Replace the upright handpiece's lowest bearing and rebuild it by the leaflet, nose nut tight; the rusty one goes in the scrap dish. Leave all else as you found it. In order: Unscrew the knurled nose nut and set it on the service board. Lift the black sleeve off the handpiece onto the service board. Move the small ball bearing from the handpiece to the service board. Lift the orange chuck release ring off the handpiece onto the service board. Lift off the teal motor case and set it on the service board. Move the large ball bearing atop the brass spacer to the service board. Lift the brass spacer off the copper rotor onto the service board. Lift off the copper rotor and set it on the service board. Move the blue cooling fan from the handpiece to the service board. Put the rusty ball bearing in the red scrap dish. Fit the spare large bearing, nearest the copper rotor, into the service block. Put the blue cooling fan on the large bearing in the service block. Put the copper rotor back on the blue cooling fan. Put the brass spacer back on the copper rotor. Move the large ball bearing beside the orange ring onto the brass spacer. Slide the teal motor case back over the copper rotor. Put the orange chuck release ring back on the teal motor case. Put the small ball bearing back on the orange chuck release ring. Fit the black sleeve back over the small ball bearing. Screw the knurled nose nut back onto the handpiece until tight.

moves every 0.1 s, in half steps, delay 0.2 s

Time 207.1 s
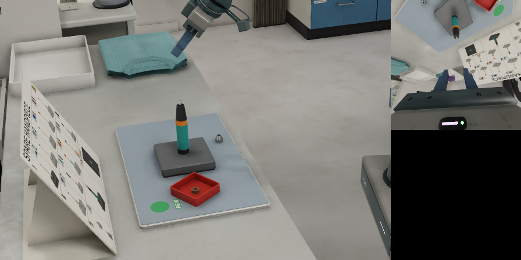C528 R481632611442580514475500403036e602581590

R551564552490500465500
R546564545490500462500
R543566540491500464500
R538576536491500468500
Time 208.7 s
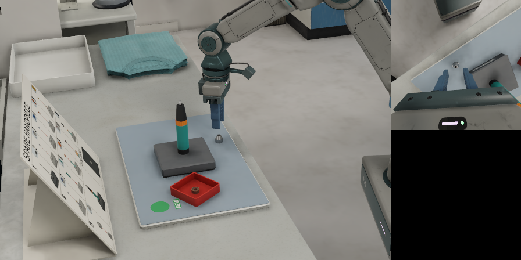C528 R502692631499600499475499403036e574593600

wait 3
R500518500
R500536500
R500544500
R500540500
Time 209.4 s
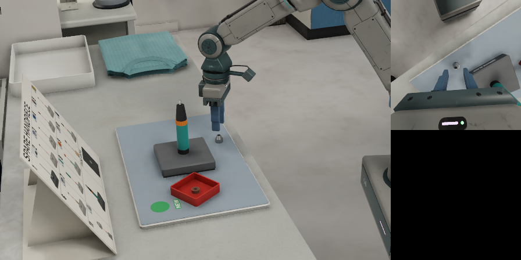C528 R502696631499600499475499403036e572594600

R502534499
R500526500
R500514500
hold
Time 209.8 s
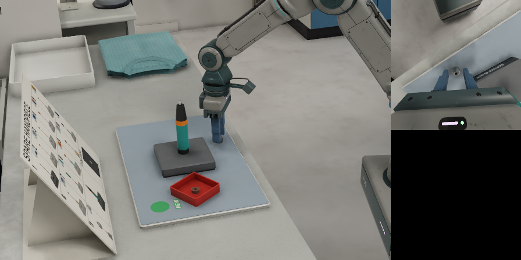C528 R502702631499600500475499403036e569596601

hold
R500500500502500499464
hold
R499500498500500500500
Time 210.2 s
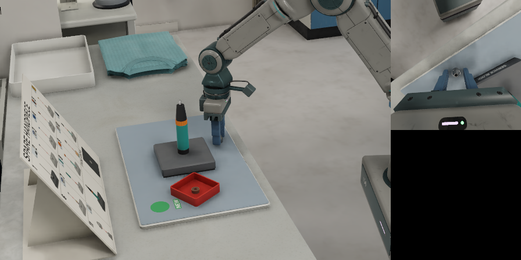C528 R502704631499600500475499403036e569596601

hold
hold
hold
R500476500
R500448500
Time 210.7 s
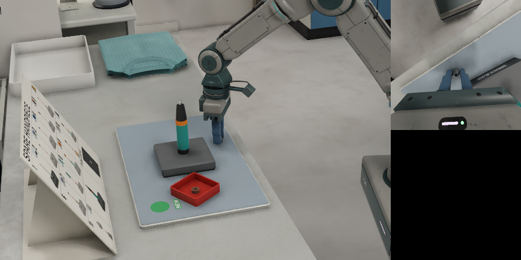C528 R502704631499600500475500403021e569596601

R500416500
R497396499500494500500
R495390496500470500500
R492394490499440498500
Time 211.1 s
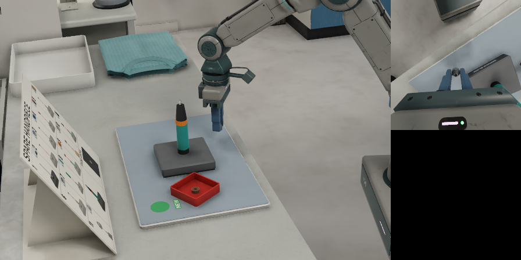C528 R502692631499600500475500403021e573593600

R489402488499410498500
R482408485500390500500
R476418477500380500500
R472430470498376501500
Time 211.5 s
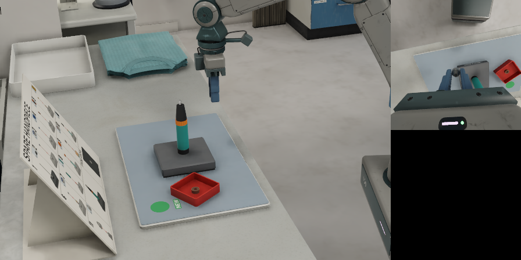C528 R500670629500600500523500403021e579590600

R467450466498376501500
R468466467498376501500
R467478466500376500500
R466486464501378502500
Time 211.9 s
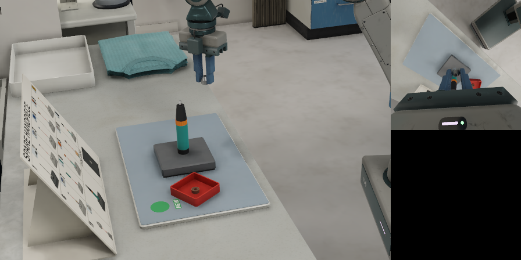C528 R494657623500600499590500456021e579590602

R463492459499378503500
R461496458498378501500
R461500462500380500500
R464502465498386501500
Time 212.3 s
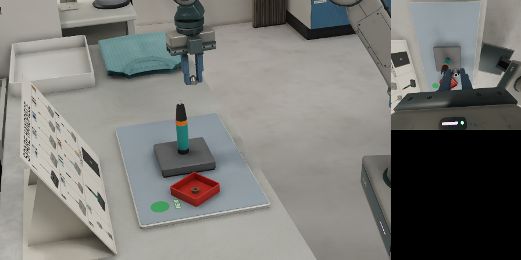C528 R486654614501600500586500551021e573594604

R476506472498400501500
R483512482498416501500
R491514491500436500500
R495514496500454500500e497506515
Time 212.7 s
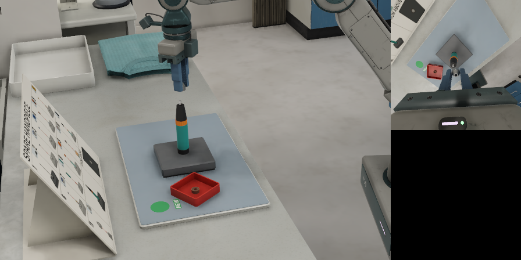C528 R481655608501600500537500593021e568597605

R498514497500464500500e500512541
R500512500498474501500e502514549
R501514502498486501500e502510536
R502510499
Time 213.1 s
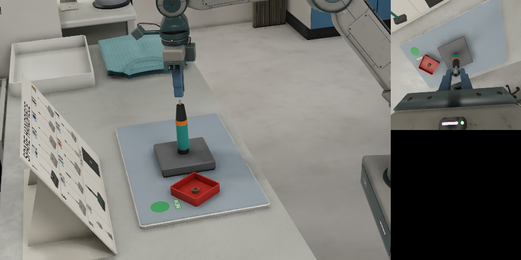C528 R480658607501600501505499600021e567599610

hold
hold
hold
hold
R499500498
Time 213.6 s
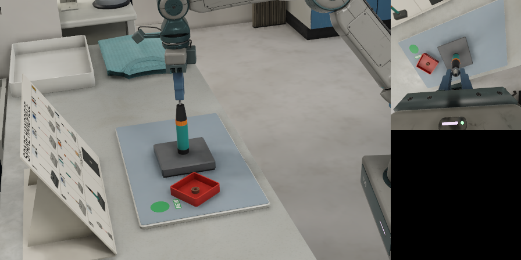C528 R480660607500600500502500600021e567600614

R499502498
R500506500
R500510500
R500512500
R500512500
R500512500
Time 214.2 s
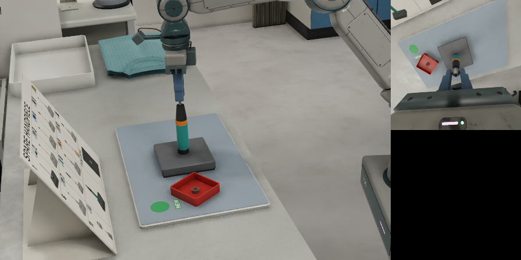C528 R480661607500600500502500600021e567601614

R500512500
hold
hold
R500504500500548500500
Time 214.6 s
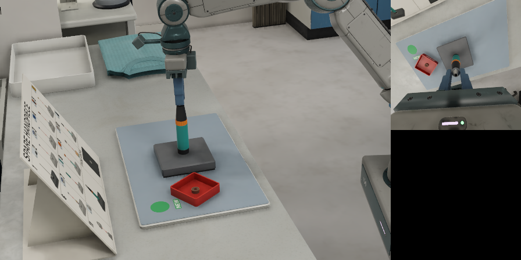C528 R480663607500600500502500600021e567601615

R500504500500598500500
R500504500502622499500
R500504500501624497500
R500504500501626497500
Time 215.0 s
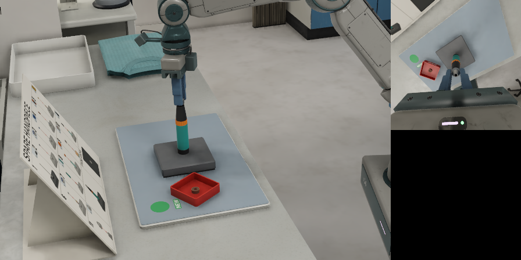C528 R480663607500600500533500594021e567600613

R500504500502626499500
R500504500502624499500
R500504500501624497500
R500504500499626498500
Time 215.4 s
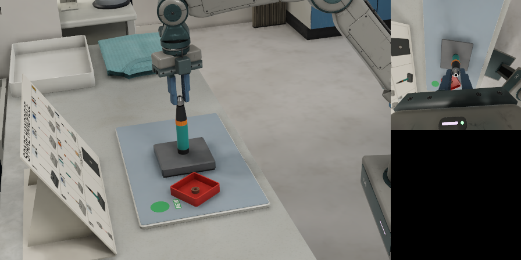C528 R479663607500600500594500535021e567599608

R500504500501626497500
R500504500501624497500
R502504499501624497500
R502504499500626500500
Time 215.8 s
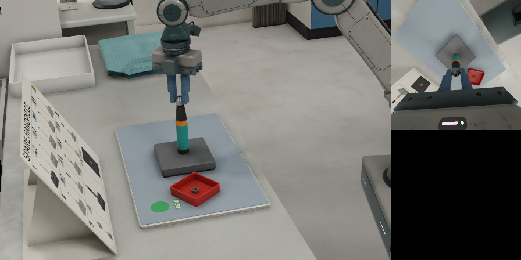C528 R479663607500600499587500450021e567598603

R502504499502626499500
R502504499501626497500
R502504499499624498500
R502506499499624498500
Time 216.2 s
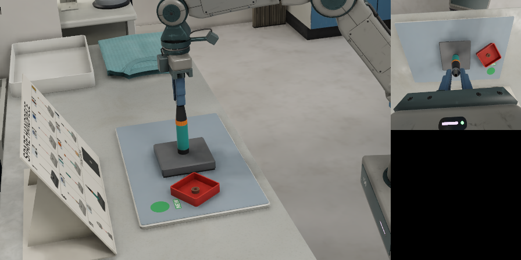C528 R479663607499600500517500401021e567597598

R502506499499624498500
R502506499499626498500
R502506499501626497500
R502506499501626497500
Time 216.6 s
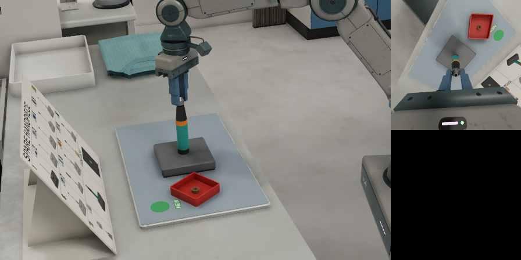C528 R479663607499600500427499432021e566597593

R502506499500624500500
R502506499500624500500
R501506497501626497500
R499506498501626497500
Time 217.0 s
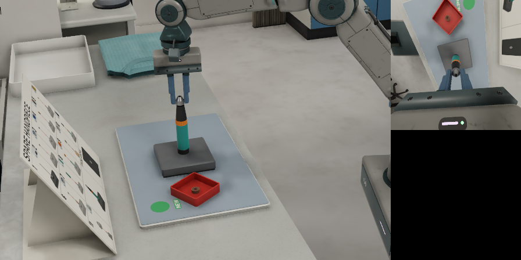C528 R479663607499600500400499502021e565598589

R499506498499624498500
R499506498500624500500
R499506498502620499500
R500506500502592499500
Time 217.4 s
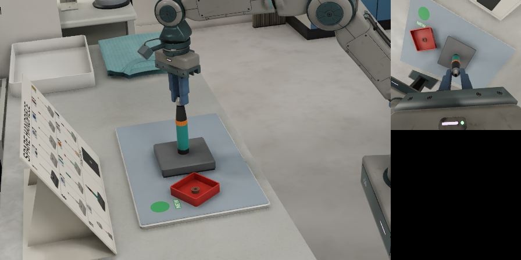C528 R480663607500600500438500578021e564599585

R500506500500562500500
R500506500500546500500
R500506500500542500500
R500506500499542498500e489512476
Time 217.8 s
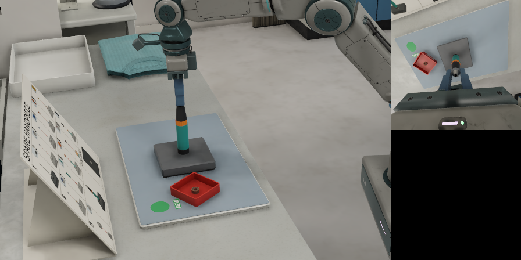C528 R480663607500600500503500600021e563600581

R500506500499540498500e477528446
R500506500502526499500e479528450
hold
R498506501500504500500
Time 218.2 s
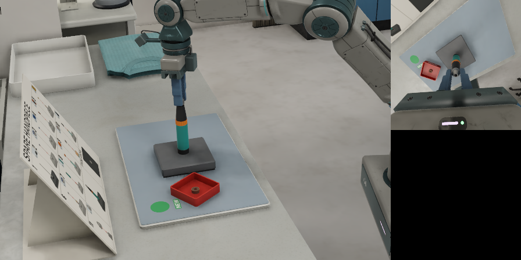C528 R480663607500600499528501596021e561602576

hold
hold
R498500501
hold
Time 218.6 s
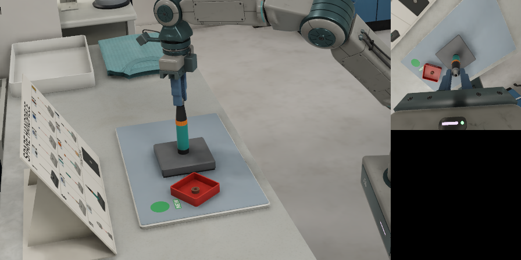C528 R480663607500600500533500595021e560604573

hold
hold
R500500500
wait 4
R500500500500500500510
hold
hold
hold
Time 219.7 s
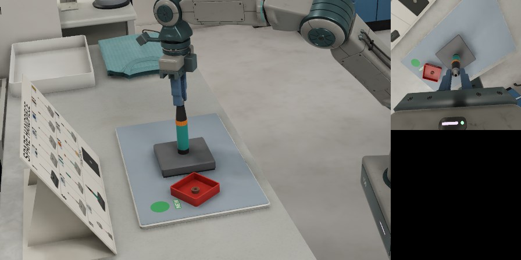C528 R480663607500600500533500594022e560604573

R500502500500474500500
R500504500500426500500
R500504500500390500500
R500502500498378501500
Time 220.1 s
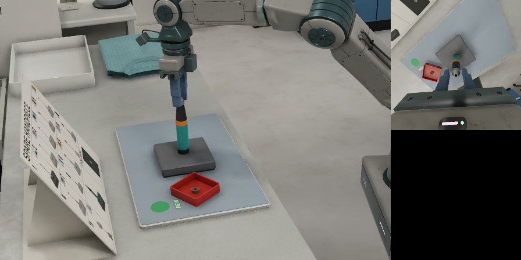C528 R480664607501600500527500596031e560604573

R500498500498378501500
R500498500498376501500
R500498500499376503500
R500500500499376503500
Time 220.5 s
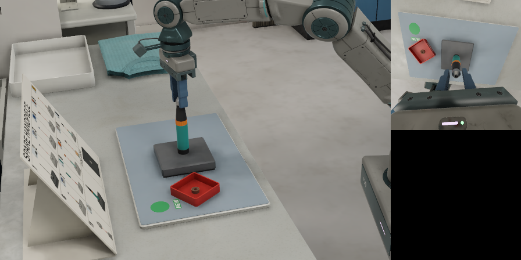C528 R480664607501600500448500586031e562602578

R500500500500378500500
R498500501500378500500
R498500501500376500500
R500500500498376501500
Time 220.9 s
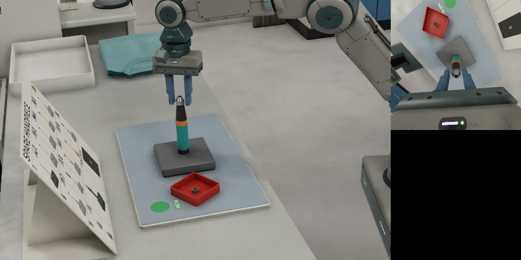C528 R480664607500600500401500514031e564599583

R502498499498376501500
R502500499500376500500
R500500500500376500500
R500500500500378500500
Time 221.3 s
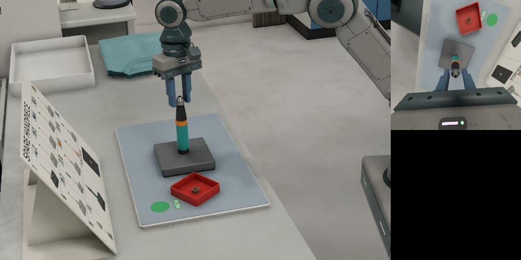C528 R479664607499600500426499433031e565598588

R500498500498378501500
R502498499498376501500
R500500500500376500500
R500500500500378500500e501502513
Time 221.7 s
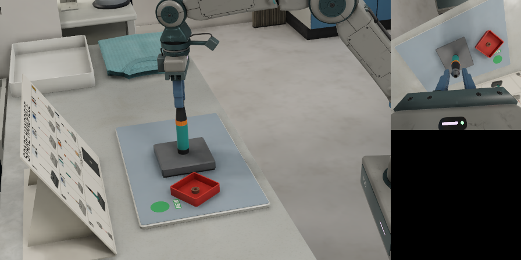C528 R479664607499600499515499401031e566597594

R500500500500378500500
R500500500498376501500
R501500502498376501500
R501500502498376501500
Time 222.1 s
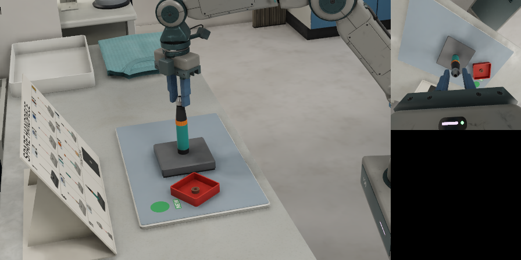C528 R479664607500600500580500439031e566598596

R499500498500376500500
R500500500501376502500
R500500500499378503500
R501498502498378501500
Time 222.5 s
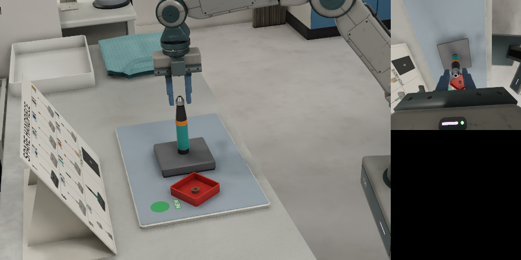C528 R479664607501600500597499523031e566598601

R500500500500396500500
R500500500500428500500
R500498500500452500500
R500498500498462501500
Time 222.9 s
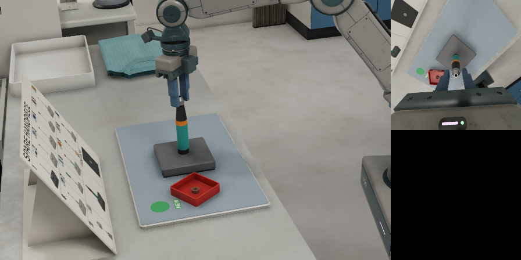C528 R479664607501600500548500588031e567599605

R500500500500464500500
R502500499500464500500e500504516
R500502500500464500500e499512544
R499500503500476500500e499514548
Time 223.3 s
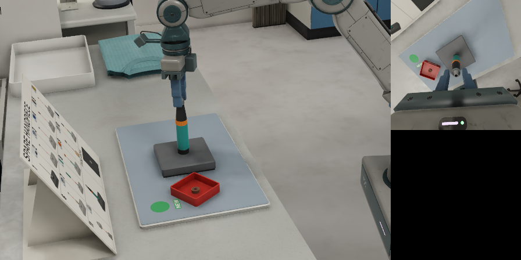C528 R480664607500600500519500598031e567599607

R499498503498490501469
hold
hold
hold
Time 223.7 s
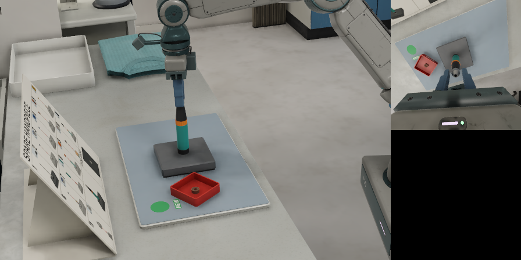C528 R479664607500600500501500600022e567601614

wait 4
R501500497
hold
hold
R501500497500548500500
R501500497502598499500
R501502497501622497500
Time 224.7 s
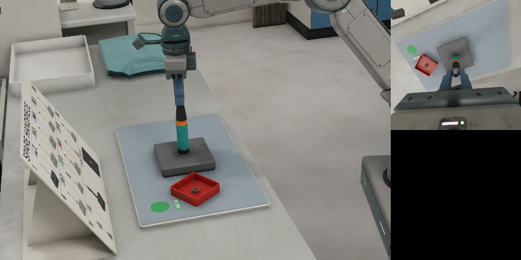C528 R479664607500600500501500600020e567601614

R501502497499624498500
R501502497500624500500
R501502497502624499500
R501502497501624497500
